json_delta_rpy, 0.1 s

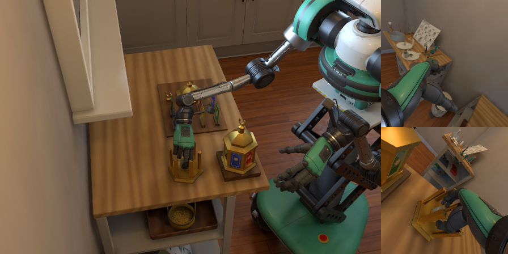R 605 -190 63, 20 7 -98, 39 91 15, 44, tips 15 16 124, 23 75 125, 6 75 125, -10 40 66, -22 39 59. L 534 217 392, 59 -56 -58, -70 -71 -3, 96, tips 15 12 123, 21 -106 124, 4 -106 125, -13 -107 122, -28 -104 102. Base. Camera 1137 772 1298, -36 -62 -70, -86 50 -1

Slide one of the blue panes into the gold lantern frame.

{"right": {"position": {"x": 0.1, "y": 0.0, "z": 13.9}, "rotation": {"roll": 0.3, "pitch": -0.3, "yaw": 0.0}, "grip": 0.45, "thumb": {"thumb_x": 0.1, "thumb_y": 1.6, "thumb_z": 0.0}}}
